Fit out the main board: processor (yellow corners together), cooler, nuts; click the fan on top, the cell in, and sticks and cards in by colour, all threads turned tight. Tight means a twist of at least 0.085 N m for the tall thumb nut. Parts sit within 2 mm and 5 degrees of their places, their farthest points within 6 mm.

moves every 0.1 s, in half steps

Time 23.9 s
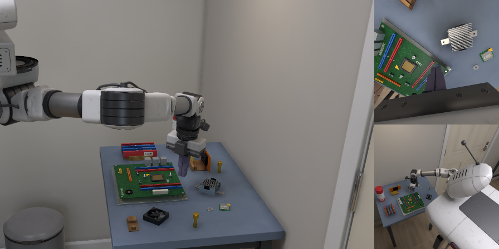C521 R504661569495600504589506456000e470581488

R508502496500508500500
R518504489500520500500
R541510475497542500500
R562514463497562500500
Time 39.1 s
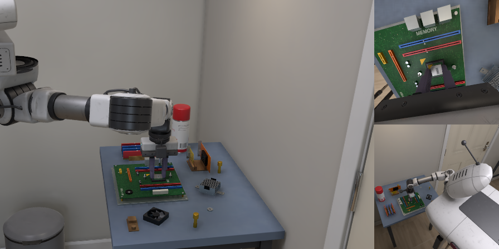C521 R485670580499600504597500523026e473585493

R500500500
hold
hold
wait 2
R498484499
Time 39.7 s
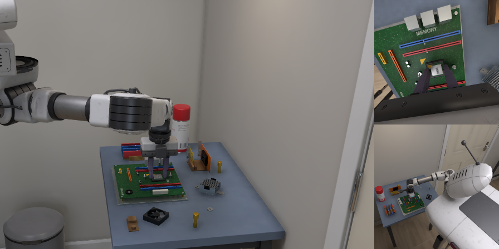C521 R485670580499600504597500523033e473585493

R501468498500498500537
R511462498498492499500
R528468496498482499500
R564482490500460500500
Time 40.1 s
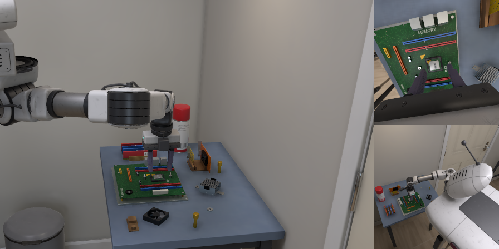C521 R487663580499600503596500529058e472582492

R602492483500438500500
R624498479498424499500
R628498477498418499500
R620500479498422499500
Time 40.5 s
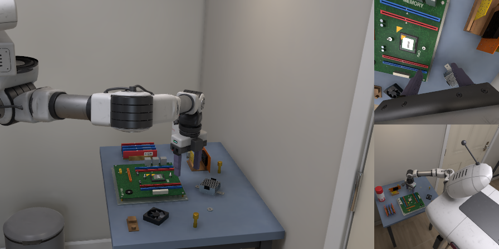C521 R508662576499600502575499567070e474585495

R603500481497434498500
R565504488497458498500
R531510495498480499500
hold
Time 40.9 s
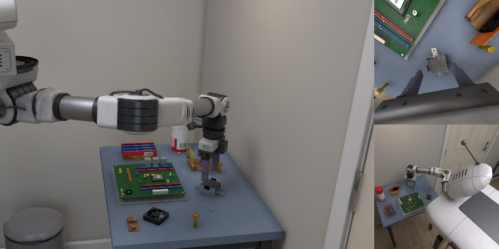C521 R526663573499600501542499591070e477588500

R503504500501498498500
hold
hold
hold
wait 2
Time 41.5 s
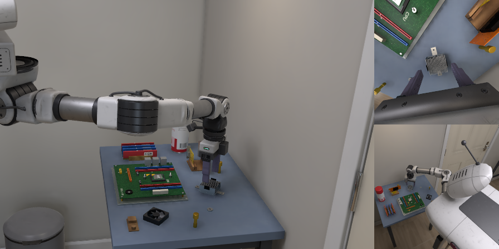C521 R527663573500600502541499591070e476588499

R502508501
R502520501
R502532501
R502536501
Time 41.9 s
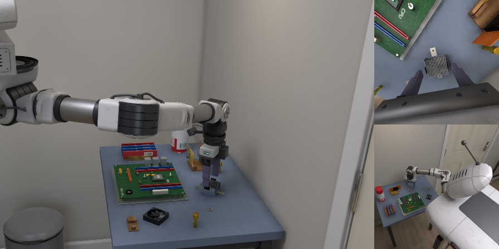C521 R527668573500600502541499591070e477590500

R500532500
R500524500
R500514500
hold
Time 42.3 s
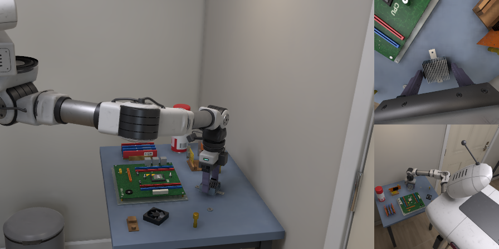C521 R527673573500600502541499591070e477593500

hold
R500500500500500500496
hold
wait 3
R500500500500500500496
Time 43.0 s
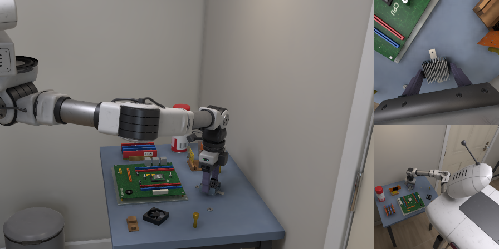C521 R527673573500600502541499591066e477593500

hold
R500500500500500500496
hold
R500500500500500500496
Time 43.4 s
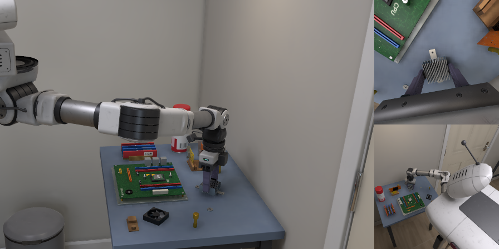C521 R527673573500600502541499591058e477593500

hold
R500500500500500500496
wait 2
R499486502
R494470501500498500500
R475444504500488500500
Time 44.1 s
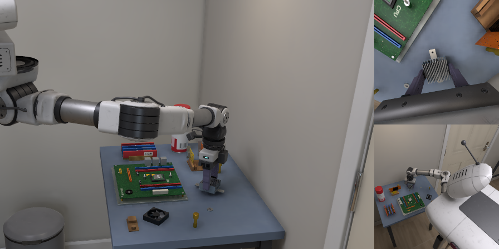C521 R527671573500600502541499591057e477592500

R450428508500476500500
R418442514499464502500
R393470518499452502500
R380492521500446500500
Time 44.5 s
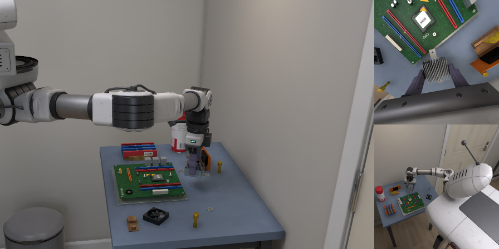C521 R514659575500600501522499598057e474584495

R380502521500446500500
R391506520500452503500e495504489
R411506517500460503500e500508497
R446510510499476502500
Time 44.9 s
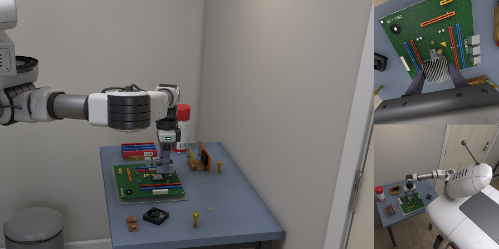C521 R488659580500600501482499598057e473584492

R475512504500490500500
hold
hold
hold
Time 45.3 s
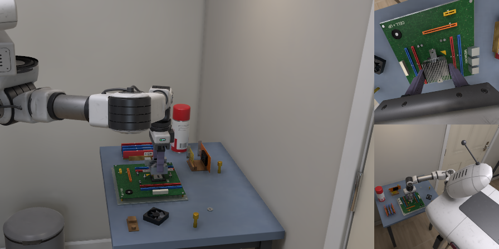C521 R485661580500600501477499597057e473584492

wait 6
R500506500
R499512502
R499516502
R500514500
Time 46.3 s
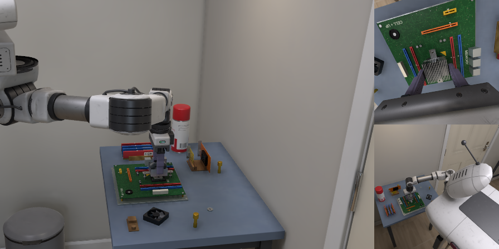C521 R485663581500600501477499597057e473586493

R500514500
R500514500
hold
hold
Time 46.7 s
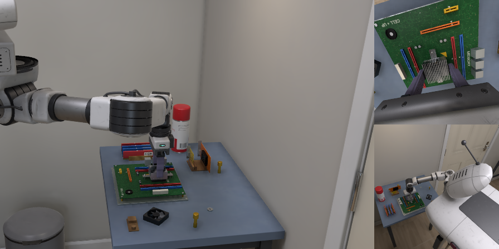C521 R485666581500600501477499597057e473587493

R498502499
hold
R500502500502498501510
R500502500500498500509
R500502500500500500500
hold
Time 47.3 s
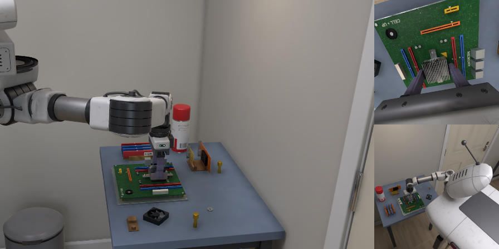C521 R485666580500600502477498597060e473587493

R500502500
hold
hold
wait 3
R500484500
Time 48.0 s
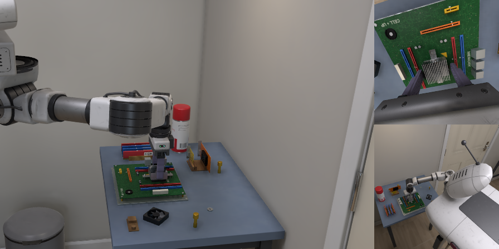C521 R485666581500600502477498597066e473587493

R500468500
R500450500
R506444502500500500496
R526462512
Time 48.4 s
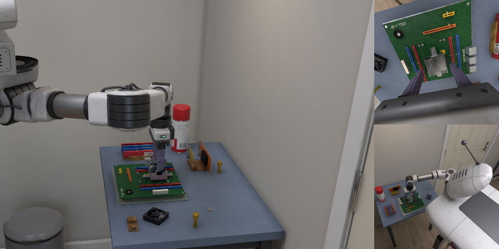C521 R485657581500600502477498597066e472582492

R549484524
R580498539499500502496
R603502548
R616502555500500500496
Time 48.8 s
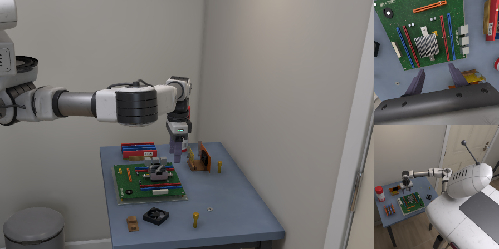C521 R501655588499600501477498597058e477583502

R616500558
R616500558500500497496
R616502555500500497500
R602508547500500497496
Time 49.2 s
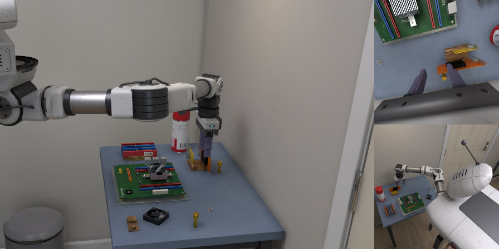C521 R525655600498600501477498597050e482587521

R579516538
R546524521501500498496
R518528509
R507520500500500497496
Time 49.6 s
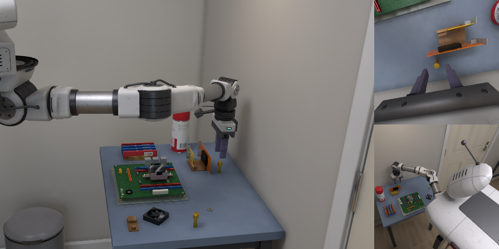C521 R536660605498600502477498597042e483592533

hold
R500502500500500500496
hold
R500500500500500500496
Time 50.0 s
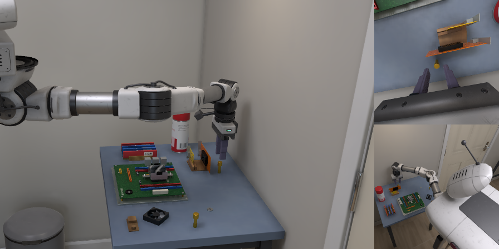C521 R537661605499600501477498597034e483592533

hold
R499500502500500500497
hold
hold
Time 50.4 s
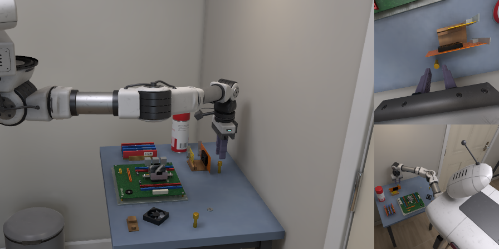C521 R536661605499600501477498597027e483592533

hold
R500508500
R500518500
R500530500
R500534500
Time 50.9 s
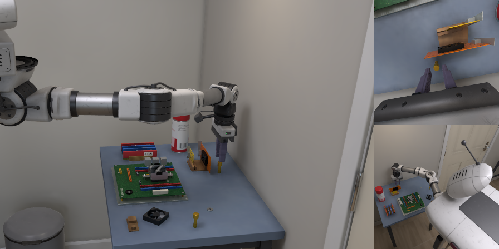C521 R536664605499600501477498597027e483594533

R500532500
R500524500
R500512500
hold
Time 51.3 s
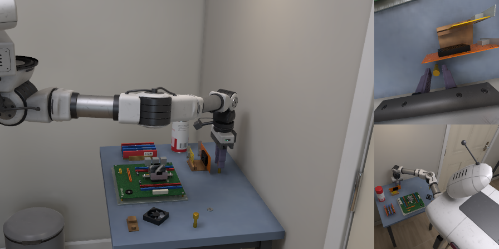C521 R536670605499600501477498597027e483597533

R500500500
R500500500501500498496
hold
R501500498500500500500
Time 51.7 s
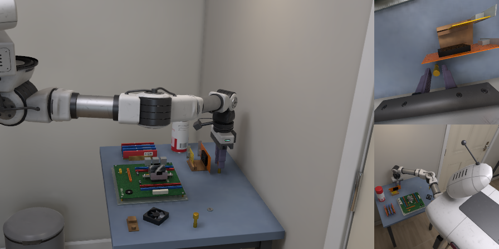C521 R536670605500600502477498597027e483597533

hold
R500500500500500500496
hold
R500500500500500500496
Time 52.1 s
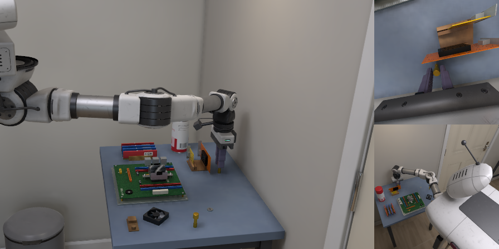C521 R536669605499600502477498597016e483597533

hold
R500500500500500500496
hold
R500500500500500500496
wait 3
R500488500
R500472500
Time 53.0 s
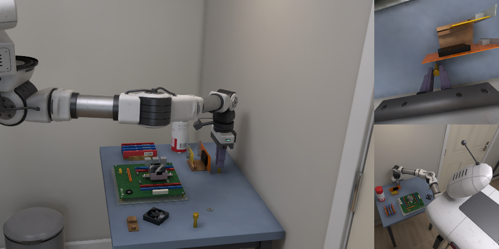C521 R536669605499600502477498597015e483596533

R500442500
R498420499
R488416493500496500500
R472428484499490502500
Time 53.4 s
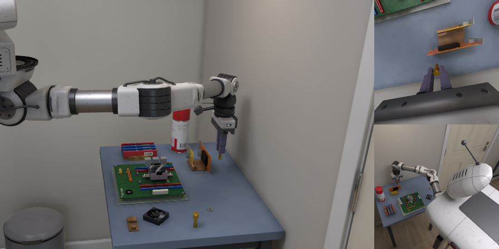C521 R535654605500600502476498597015e483589531

R442456467499478502500
R415482453500468500500
R400498444502464501500
R394500442500462503500
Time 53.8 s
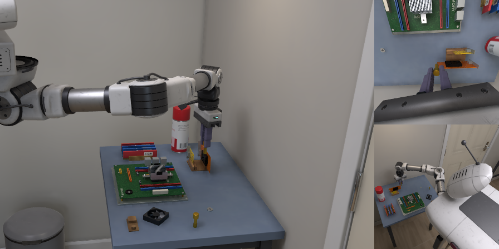C521 R522648597501600502460499592015e480583514

R392504441499462502500
R395508443499462502500
R417526454500470503500
R444544469500480503500
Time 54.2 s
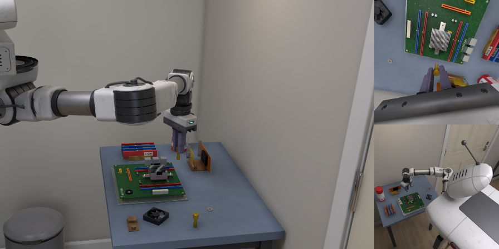C521 R500649585500600502437499577015e475582497

R471548486499488502500
R490536497
R497518500
hold
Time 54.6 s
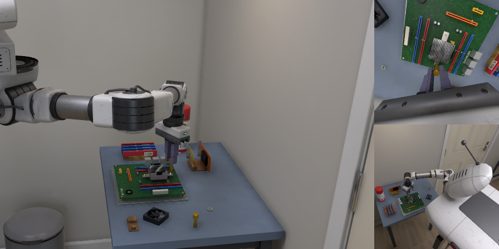C521 R495657583499600501431499573015e474585495

hold
hold
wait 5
R500502500500490500500
R500502500500480500500
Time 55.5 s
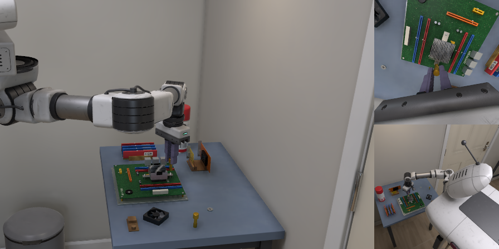C521 R495658583499600502429499571015e474586495

R500504500501466498500
R500504500501456498500
R500508500500452500500
R500512500500454500500
